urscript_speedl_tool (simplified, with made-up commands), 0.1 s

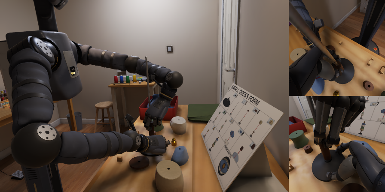R 9 436 773, -9 74 67, 97 -9 23, 71, tips 20 3 124, 24 88 125, 8 89 125, -10 40 65, -21 39 58. L 4 340 801, -16 92 36, 64 -19 74, 19, tips 15 -29 124, 24 -61 125, 6 -63 124, -10 -43 56, -22 -42 51. Base. Camera 1270, -2 25 97, 100 8 0

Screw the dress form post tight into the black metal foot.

right: speedl(in_tool([0.000, 0.000, 0.000, 0.00, 0.00, 0.00]), a=5)
right: rq_move(74)
right: set_thumb([0.000, 0.000, 0.000])
right: set_index([0.000, 0.000, 0.000])
right: set_middle([0.000, 0.000, 0.000])
right: set_ring([0.000, 0.000, 0.000])
right: set_little([0.000, 0.000, 0.000])
left: speedl(in_tool([0.008, -0.003, -0.008, -0.07, -0.02, 0.05]), a=5)
left: rq_move(245)
left: set_thumb([-0.002, -0.025, -0.010])
left: set_index([0.000, 0.000, 0.000])
left: set_middle([0.000, 0.000, 0.000])
left: set_ring([0.000, 0.000, 0.000])
left: set_little([0.000, 0.000, 0.000])
set_base([0.000, 0.000, 0.00])
